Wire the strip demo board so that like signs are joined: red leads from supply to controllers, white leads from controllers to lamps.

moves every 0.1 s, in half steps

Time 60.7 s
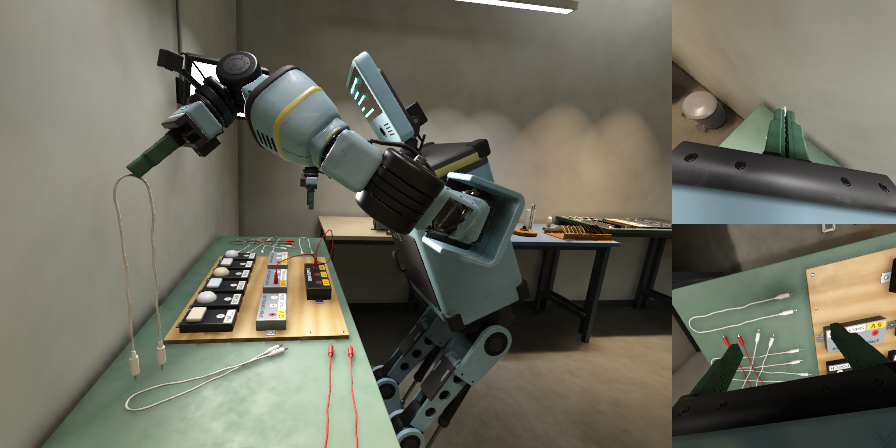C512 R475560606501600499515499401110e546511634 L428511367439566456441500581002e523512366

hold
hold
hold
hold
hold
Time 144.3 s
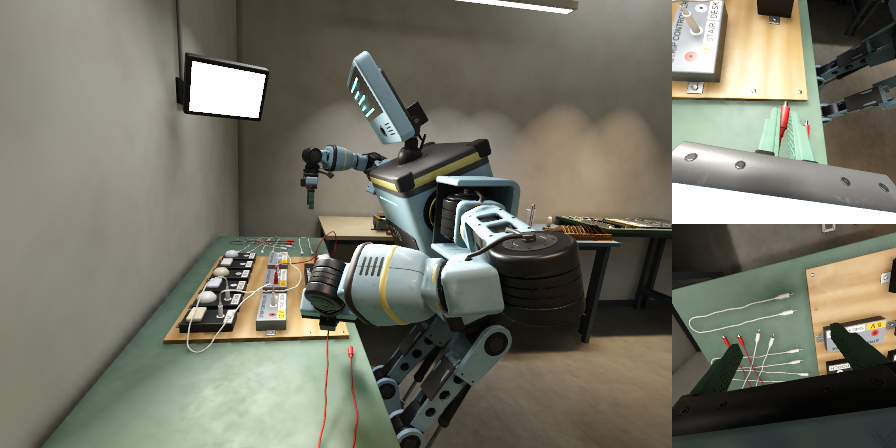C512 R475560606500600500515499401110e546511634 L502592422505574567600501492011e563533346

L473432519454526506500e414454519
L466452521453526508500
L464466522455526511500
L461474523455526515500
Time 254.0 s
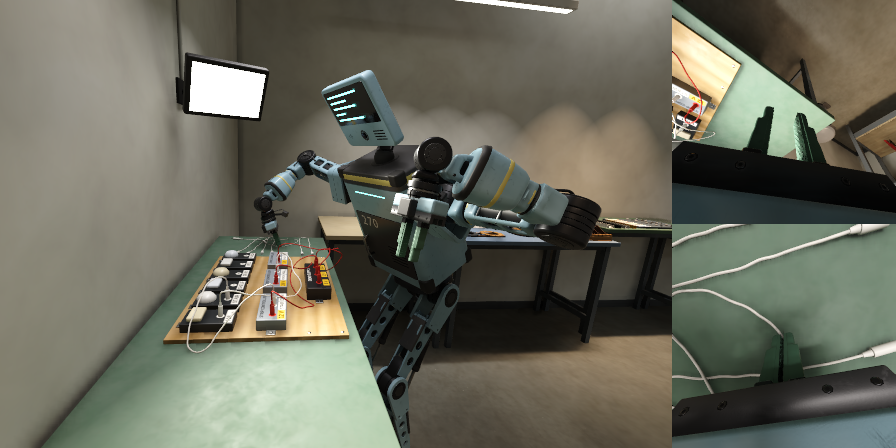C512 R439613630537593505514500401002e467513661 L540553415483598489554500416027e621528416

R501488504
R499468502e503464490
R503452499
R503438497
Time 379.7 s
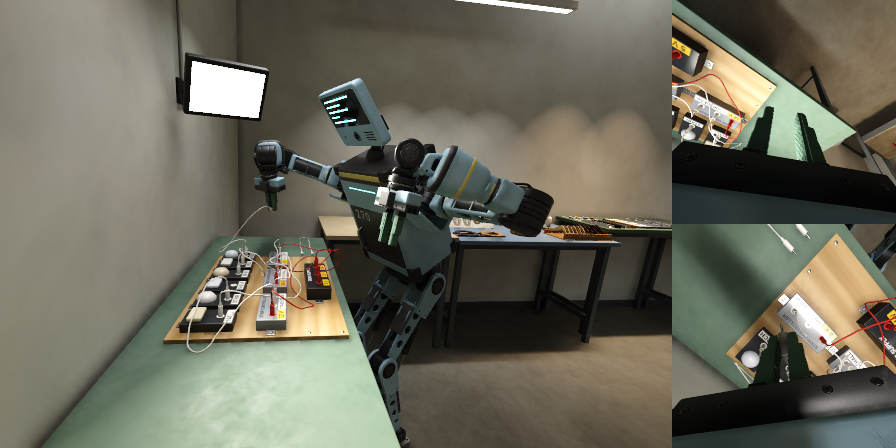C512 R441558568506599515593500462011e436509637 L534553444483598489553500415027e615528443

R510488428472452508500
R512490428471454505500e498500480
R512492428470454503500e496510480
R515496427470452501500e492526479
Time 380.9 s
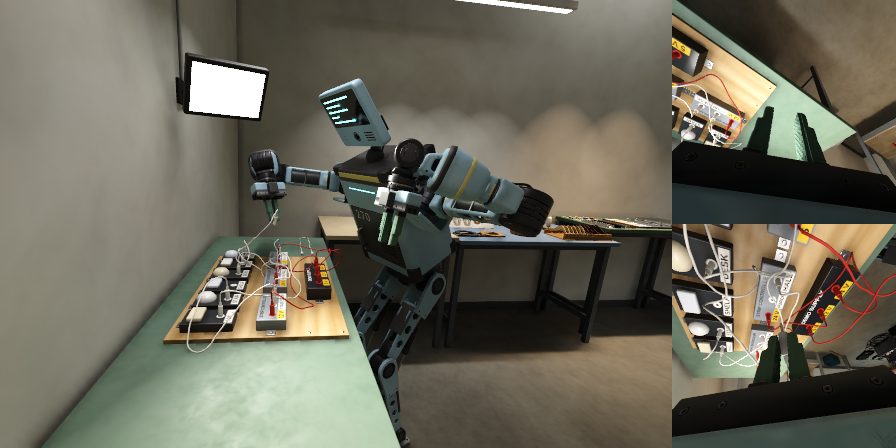C512 R452560523530588463577500564011e433528619 L534553444483598489553500415027e615528443

R522538444479452481500e509556446
R521550448482452477500e516558438
R520564452483454476500e522564431
R517582461486462479500e524566436
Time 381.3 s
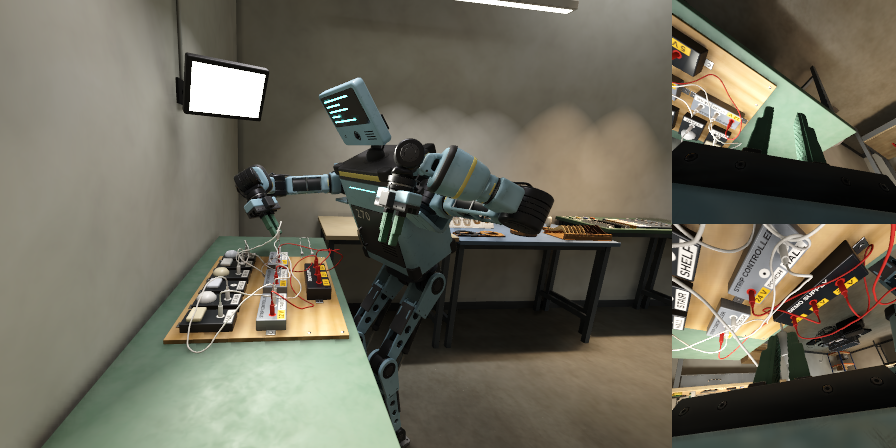C512 R456571511557576467550499586011e436540605 L534553444483598489553500415027e615527443

R514590471490470484500
R509584484496482492500
R504570493
R499548497
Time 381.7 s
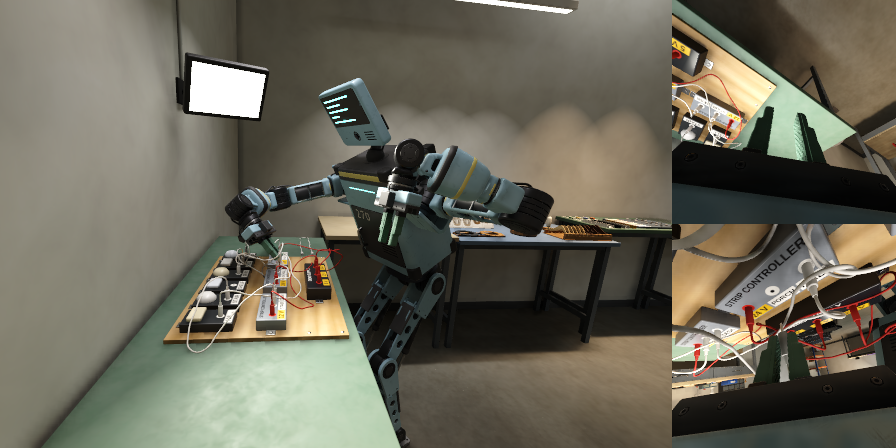C512 R459588507567569473537500593011e441551597 L534553444483598489553500415027e615528443

R500530500
R500514500
hold
hold
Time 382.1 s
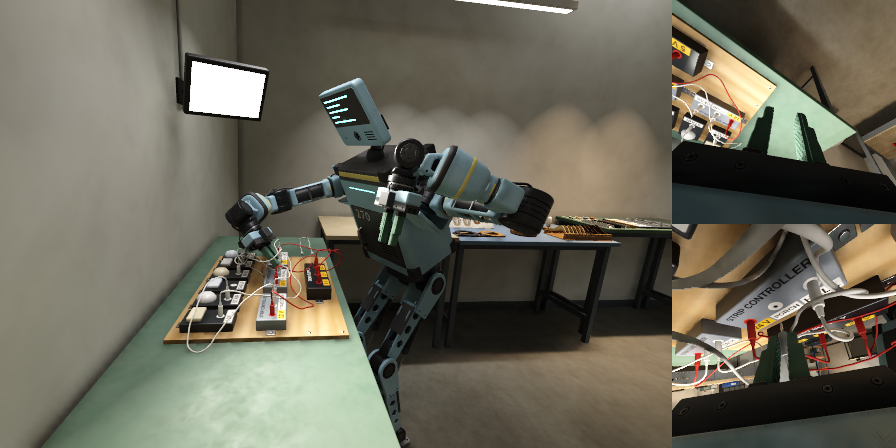C512 R459592507567570473537500593011e442553596 L534553444483598489553500415027e615528443

hold
hold
hold
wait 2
R494504500
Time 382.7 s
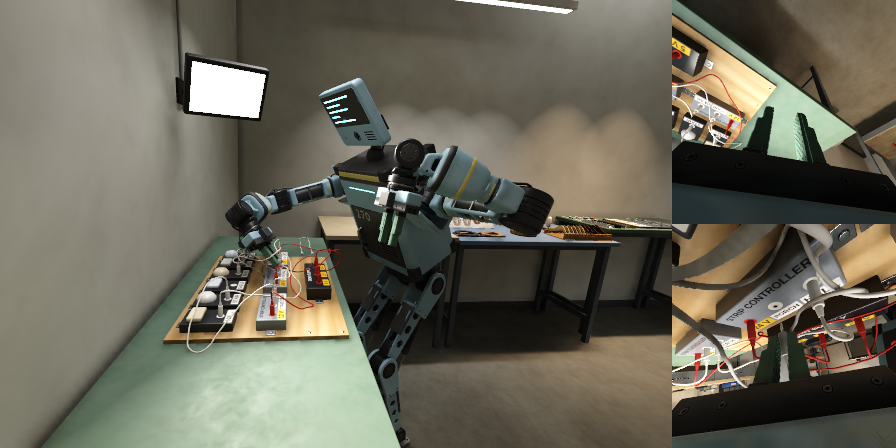C512 R459592507566570473537500593011e442553596 L534553444483598489553500415027e615528443

R489508501
R489510501
R491512501
R496514501
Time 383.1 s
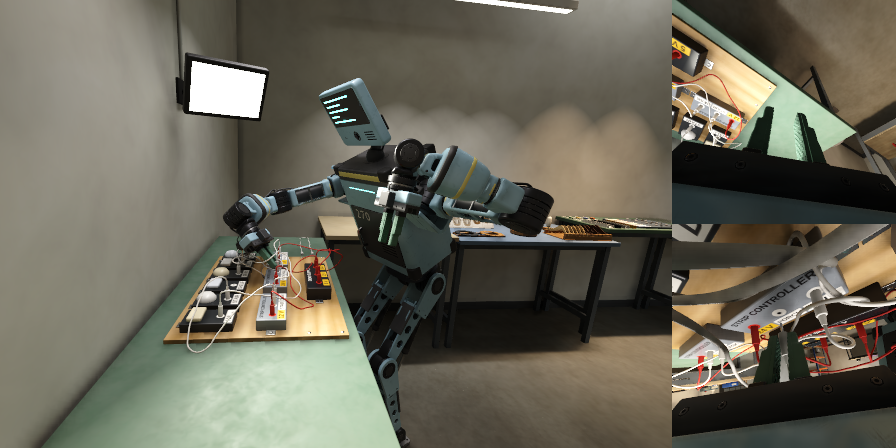C512 R457594507567570473537500593011e442554596 L534553444483598489553500415027e615528443

R498514499
R498514499
R500514500
R500514500
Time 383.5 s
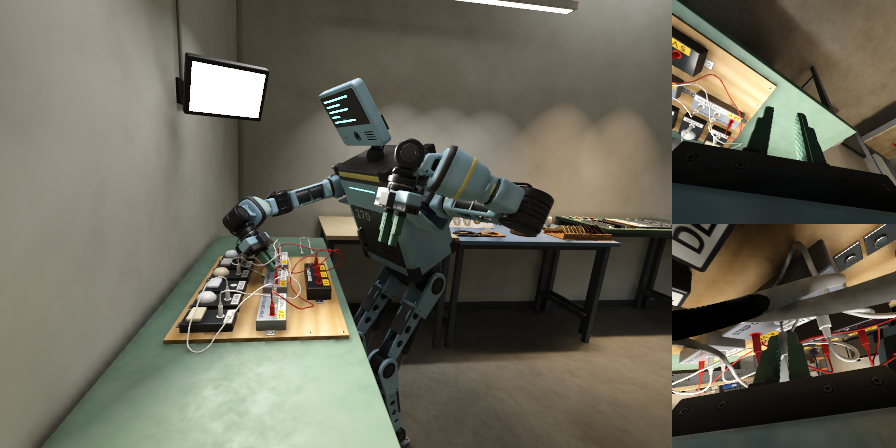C512 R456597507567570473537500593011e443556596 L534553444483598489553500415027e615528443

R500512500
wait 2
R498504499
hold
R498506499
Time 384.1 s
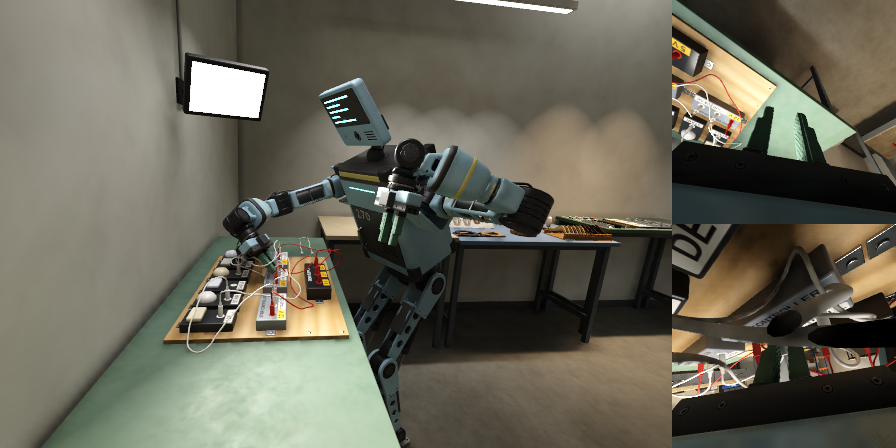C512 R456598507567569473537500593011e443556595 L535553444483598489553500415027e615528443

R498510499e499498502
R498516499e499500502
R498518499e501504503
R498522499e504508501
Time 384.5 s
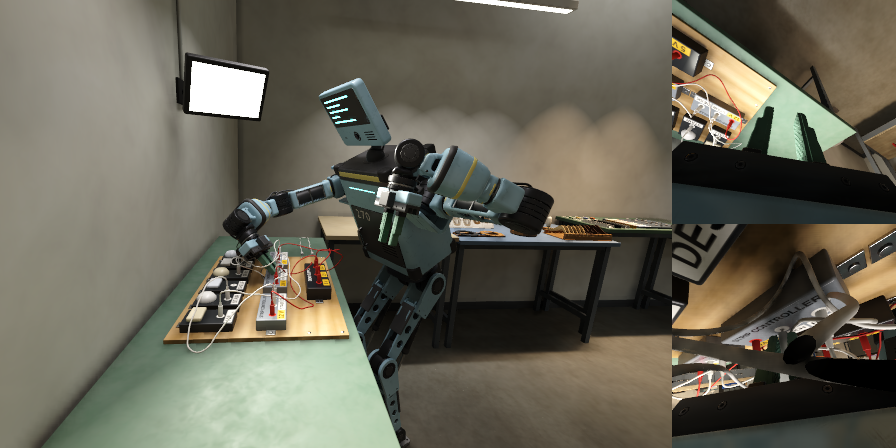C512 R456600507567569473537500593011e443556595 L535553444483598489553500415027e615528443

R498526499e504508501
R498530499
hold
hold
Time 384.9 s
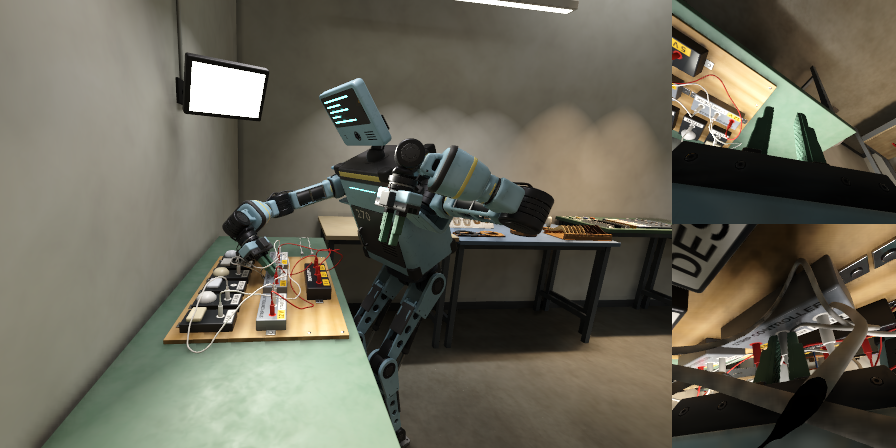C512 R456601507568568473537500593011e443557595 L535553444483598489553500415027e615528443

hold
R498516499
R498508499
R498502499
R498496499
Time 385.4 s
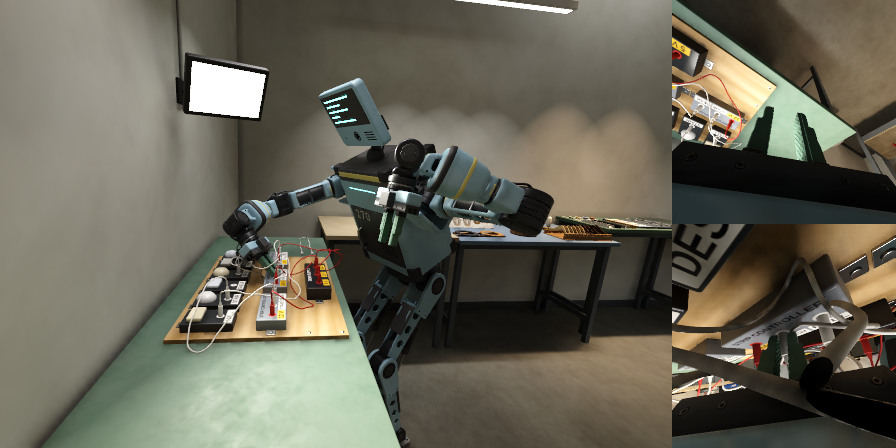C512 R456601507567569473537500593011e443557595 L534553444483598489553500415027e615528443

R498494499
hold
hold
hold
R500500500500500500500
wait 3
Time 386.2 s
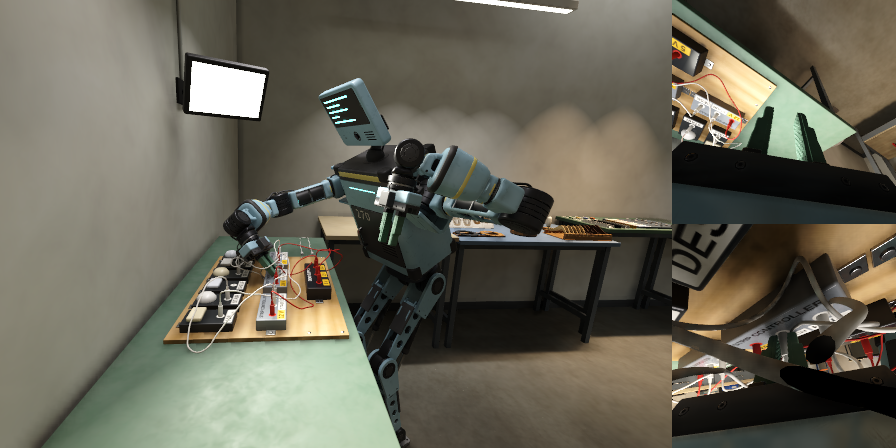C512 R456601507566570474537500593011e443556595 L534553444483598489553500415027e615528443

R500500500500500500516
hold
hold
hold
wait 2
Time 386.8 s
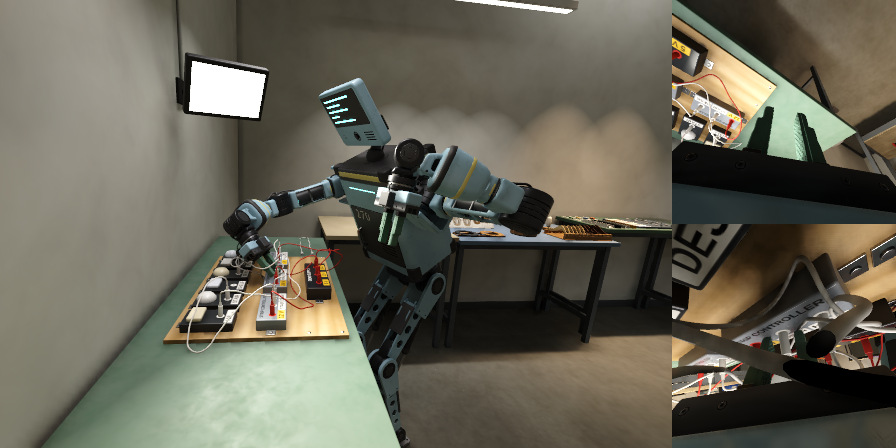C512 R456601507566570474537500593027e443556595 L534553444483598489553500415027e615528443

R493492502
R486480506498500499500
R475464511
R469452513
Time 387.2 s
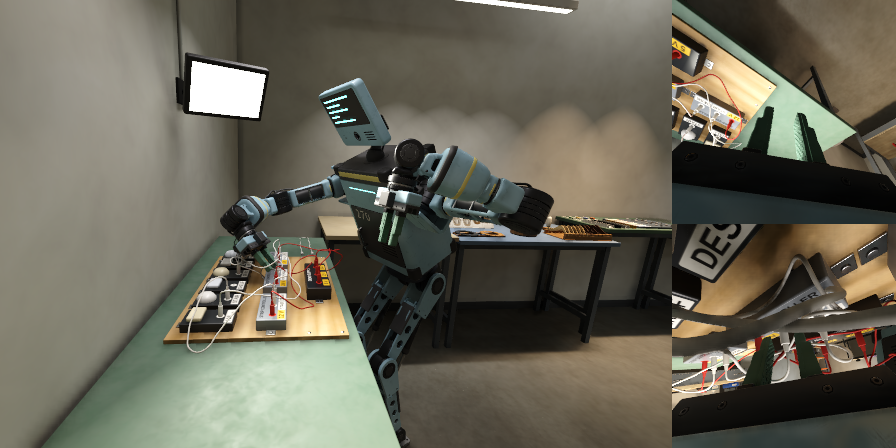C512 R453595509566570473537500593027e442555596 L534553444483598489553500415027e615528443

R464428514
R464412516
R469406513e486446504
R478414510e491448503
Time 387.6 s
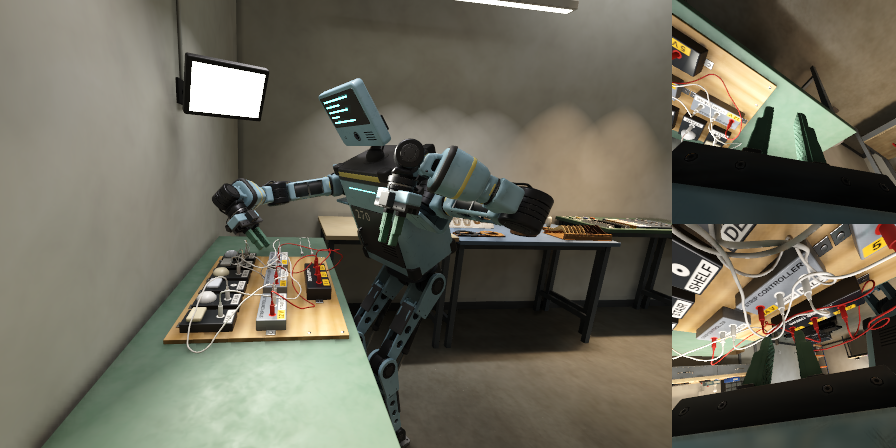C512 R445577511566570473537500593027e439546597 L534553444483598489553500415027e615528443

R487428506
R492442504
R495462503
R497476501
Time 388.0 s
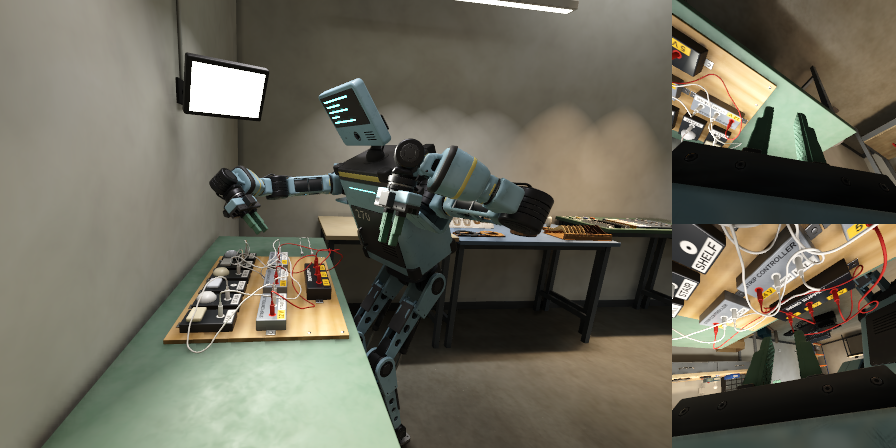C512 R444566512566570473537500593027e439539597 L534553444483598489553500415027e615528443

R498490499
hold
hold
hold
B500502497
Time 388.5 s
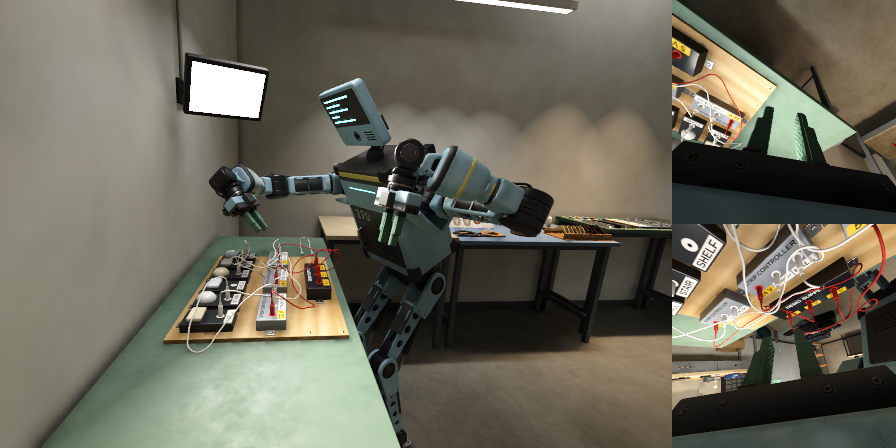C512 R443565512566570473537500593027e439538597 L534553444483598489553500415027e615528443

B500507488
B499514474
B499521461
B499526451
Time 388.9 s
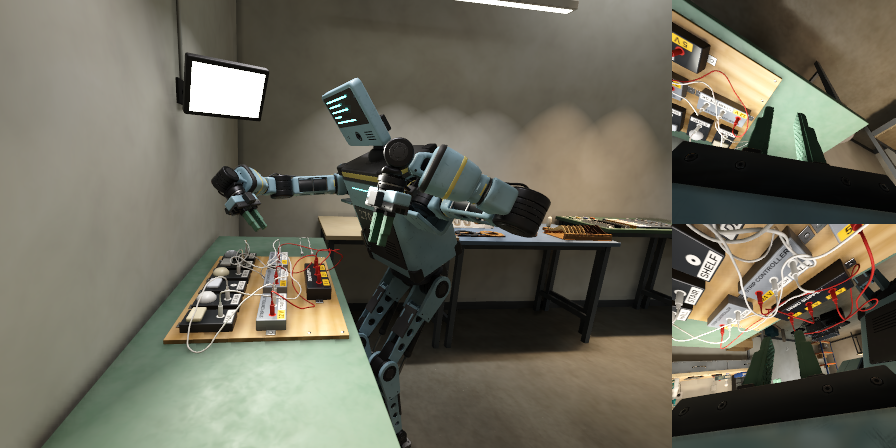C512 R441565517564570467545500589027e443538601 L526553441482598491546500411027e608528435

B500530444
R500500500 B500533439
B500534437
B499532440
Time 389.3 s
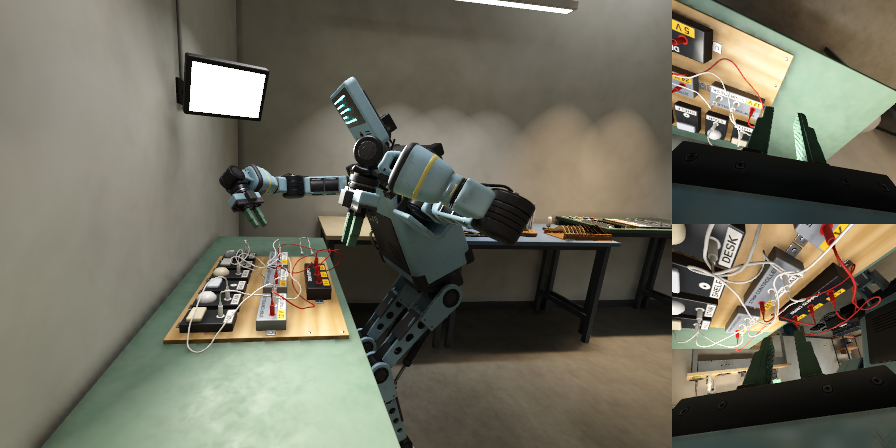C512 R439565528557570456561500579027e455538610 L508553437481598494529500404027e588528417

B499529446
B500524455
B500518466
B500511479
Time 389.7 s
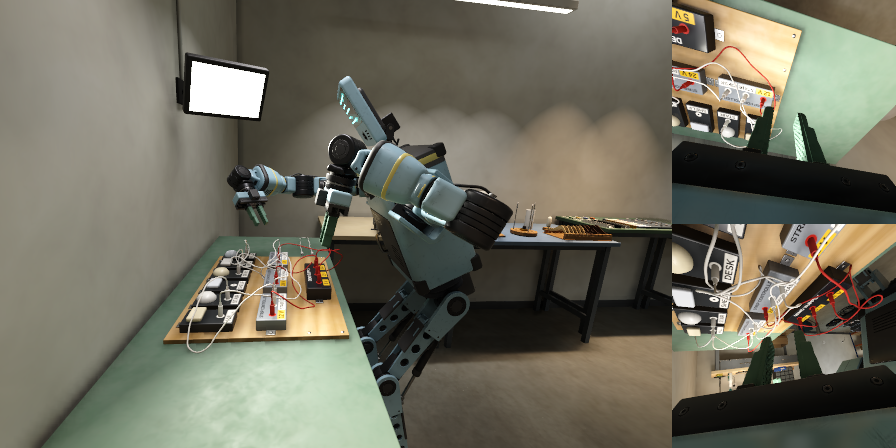C512 R438565535551570449570500571027e465538615 L495553436480598497517500401027e570528406

hold
hold
hold
hold
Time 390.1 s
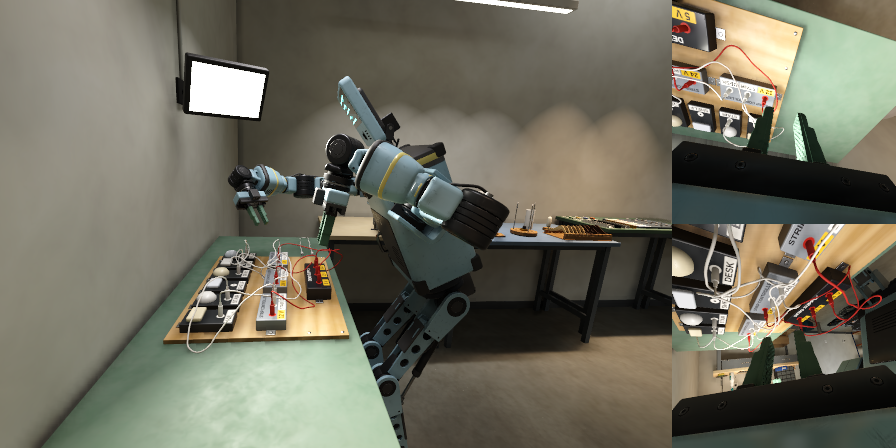C512 R438565536551570449571500571027e466538615 L495553437480598497516500401027e569528405

hold
hold
hold
hold
R500500500502504501500
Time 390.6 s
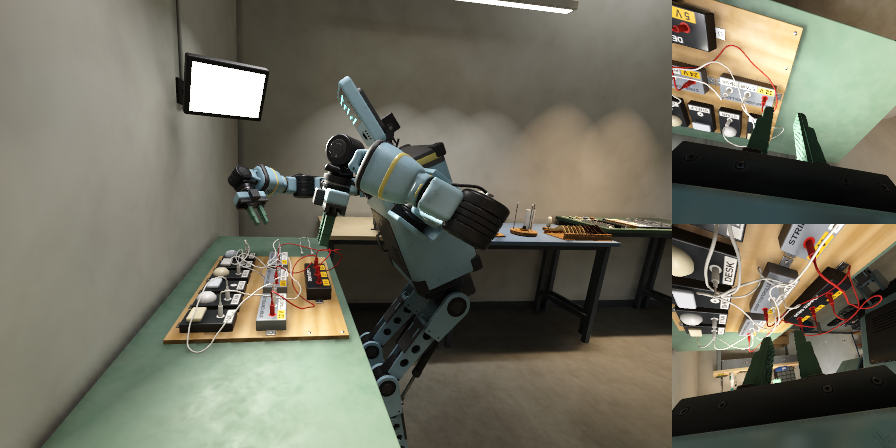C512 R438565535551570449571500571027e466538615 L495553437480598497516500401027e569528405

R498500499503510503500
R497502503506520506500
R496502507510530507500
R496502513516540509500
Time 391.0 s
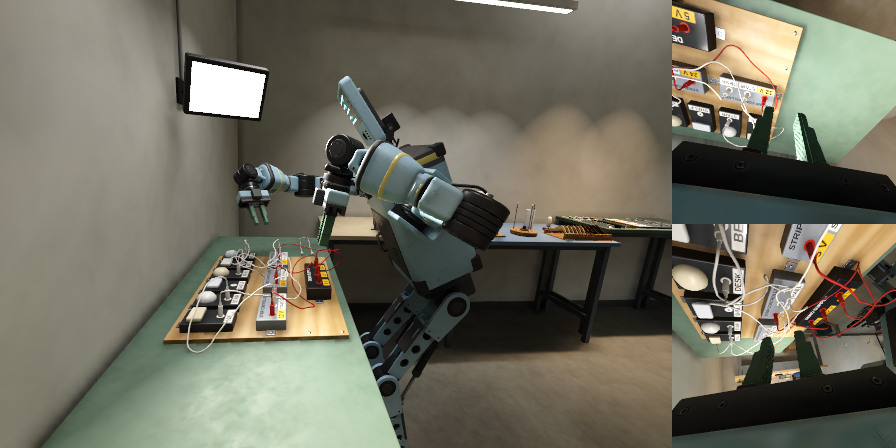C512 R437566536538575446582500557027e467538622 L495553437480598497516500401027e569528405

R498502520519548512500
R500502527520552511500e512472569
R502502532520554509500
R503502537523554505500
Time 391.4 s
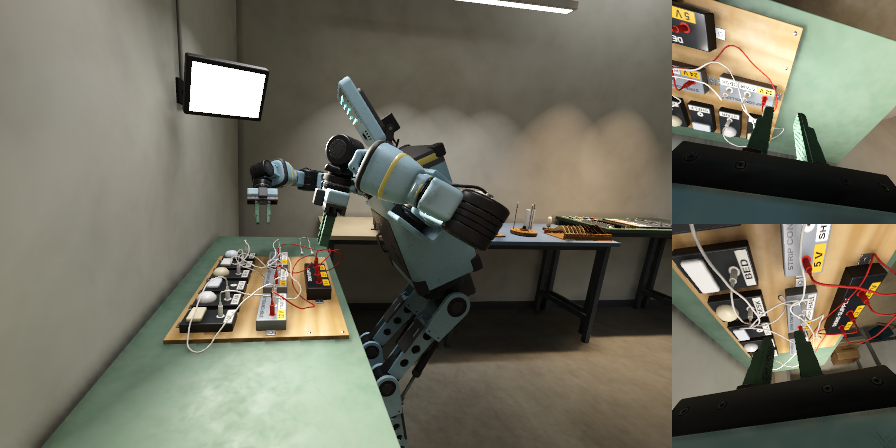C512 R438566543511585449598501522027e469533636 L495553437480598497516500401027e569528405

R506502542525552502500
R507502544523552499500
R508502547523554499500
R511502550525554495500e511460518
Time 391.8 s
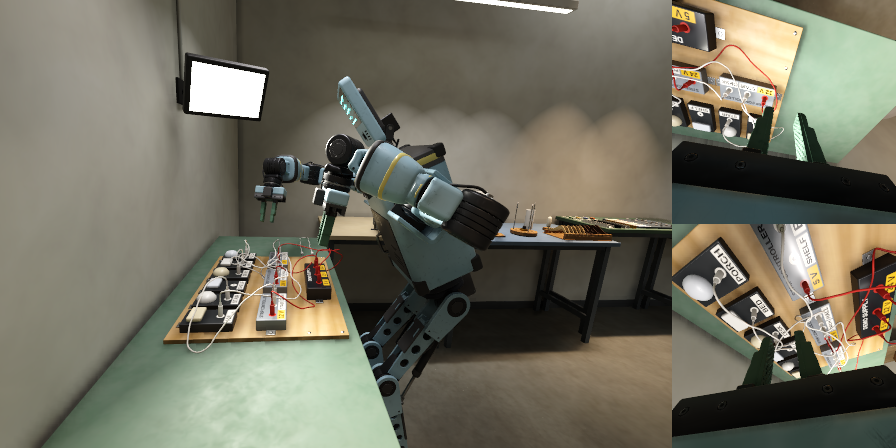C512 R439567552493593464598500482027e472526643 L495553437480598497516500401027e569528405

R513504552523554493500
R515502553522554490500
R516506554523552488500
R518502556521552488500
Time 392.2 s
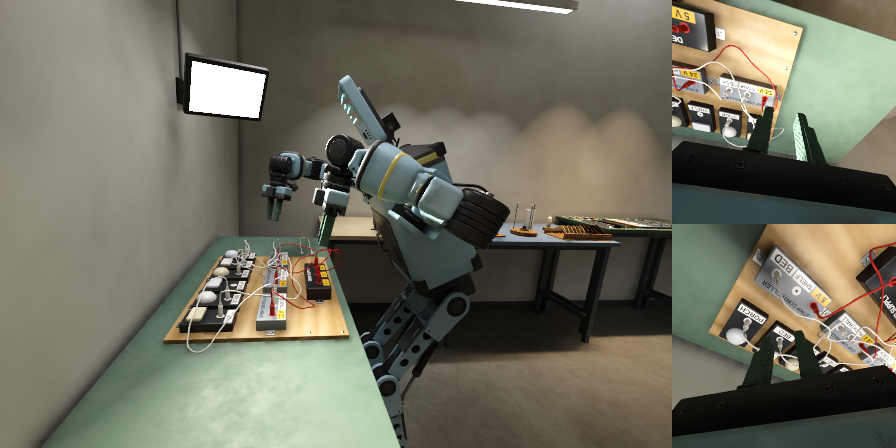C512 R442568564490598484584500446027e474520645 L495553437480598497516500401027e569527405

R520502557519554485500
R522500557516554482500e508484513
R522502555517552480500e508486513
R522502555515552480500e510488516
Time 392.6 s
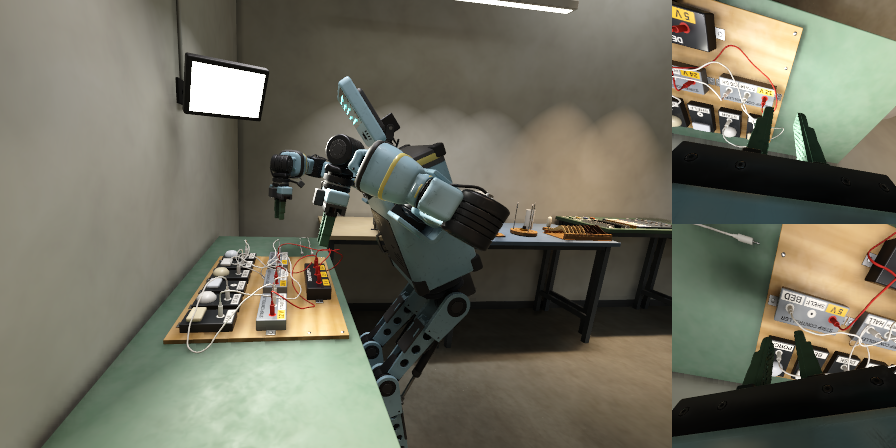C512 R447568576499600499556500417027e475517648 L495553437480598497516500401027e569528405

R522502555513552479500
R525504554509552478500
R525506554507554477500
R525504552505552477500
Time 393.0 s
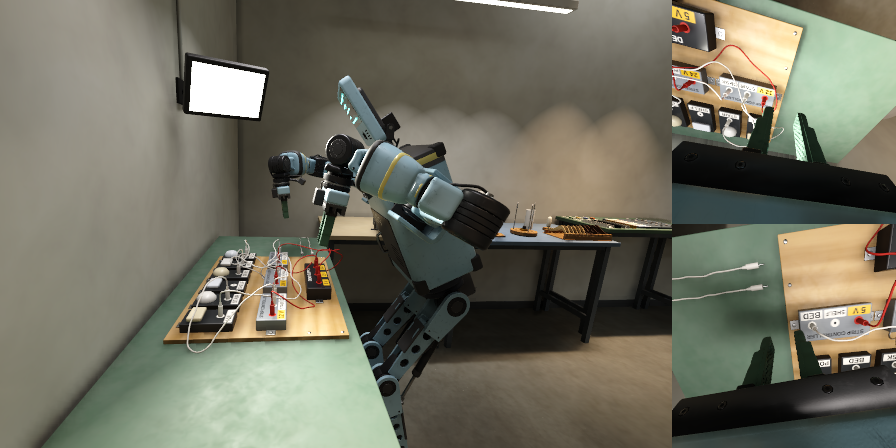C512 R452569588516599503519500402027e478517654 L495553437480598497516500401027e569528405

R526504550503552476500
R525504548502552475500
R523506547497552476500e530512545
R523508545495552475500e538512552
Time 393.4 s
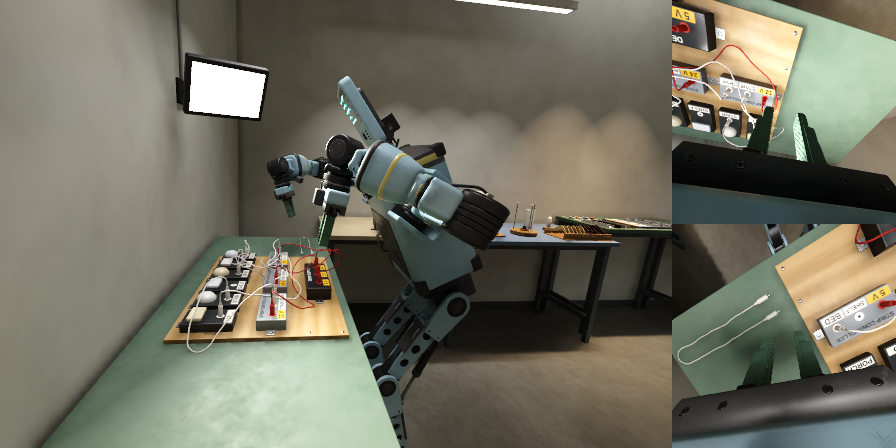C512 R457570598533594493480499402027e484520663 L495553437480598497516500401027e569528405

R521508545493552477500e540514551
R520510542492552479500
R519514540490552478500
R519516538488552479500
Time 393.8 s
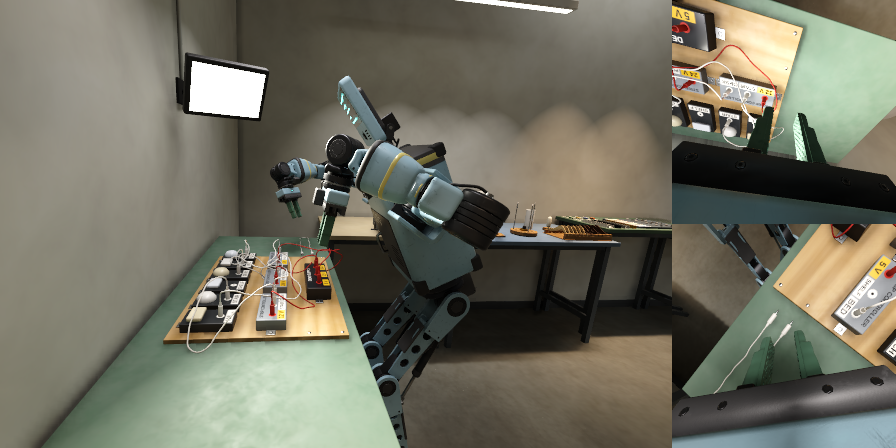C512 R462572607541587472444500417027e494524675 L495553437480598497516500401027e569528405

R516516535485552481500
R515520532482552484500
R514526530481554486500
R510534526481554486500
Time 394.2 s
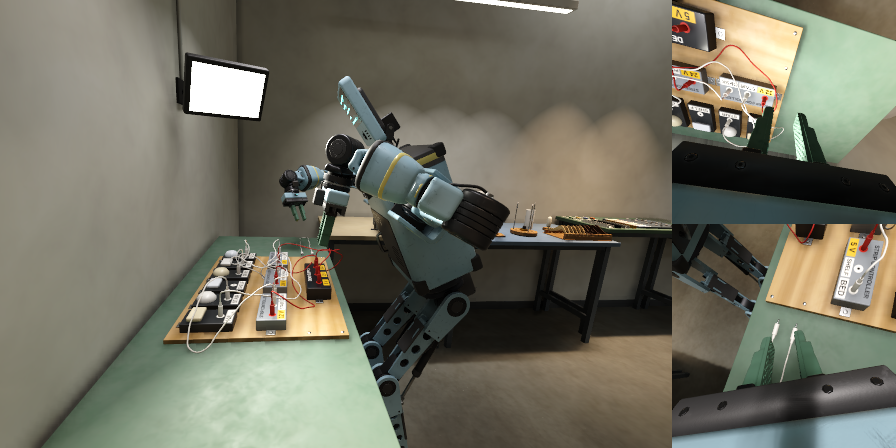C512 R465576613536578449419499442027e508530686 L495553437480598497516500401027e569528405

R508542521481552488500
R506550514480548491500
R503558509481542494500
R503562503487530496500
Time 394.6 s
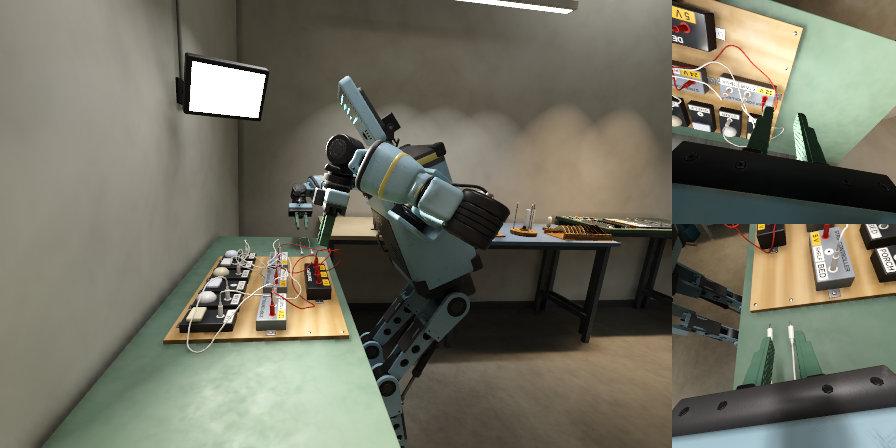C512 R466589617518565426403500477027e522534692 L495553437480598497516500401027e569528405

R501560496494516500500
R499548496
R501532496500500500500
hold
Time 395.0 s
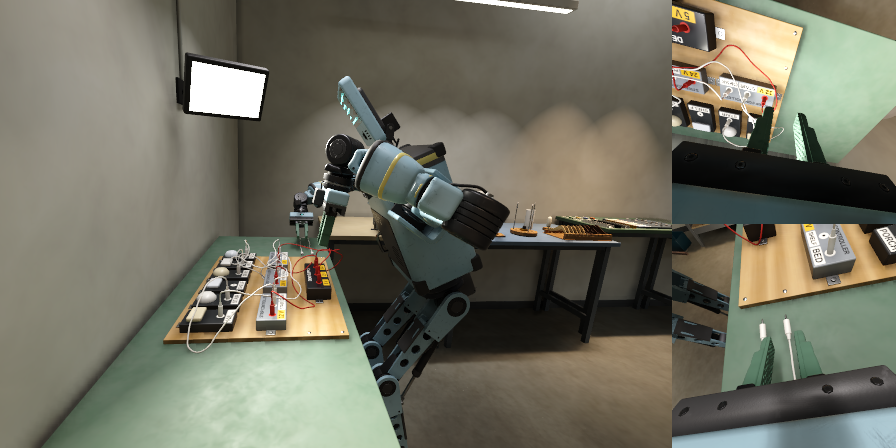C512 R466597616514564425402500481027e523536692 L495553437480598497516500401027e569528405

hold
R500500500
hold
R501500498
R501502490
R501508477
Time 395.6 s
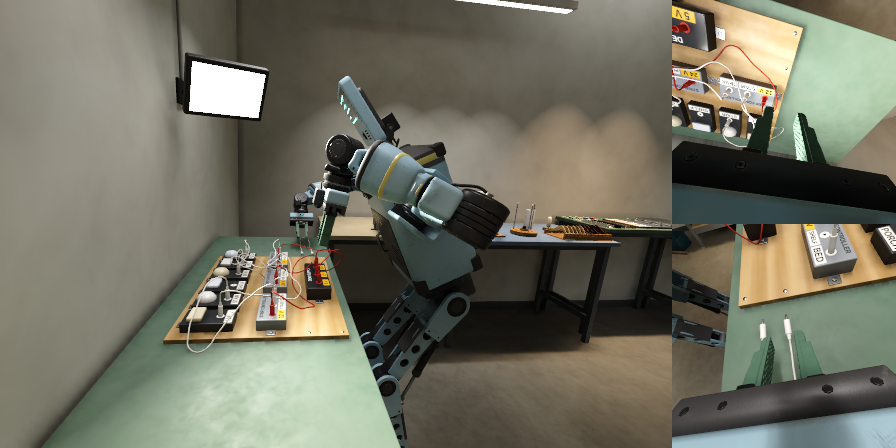C512 R467598615514564425402500481027e522536692 L495553437480598497516500401027e569528405

R503522463
R506534454e470504488
R506542456
R503544463
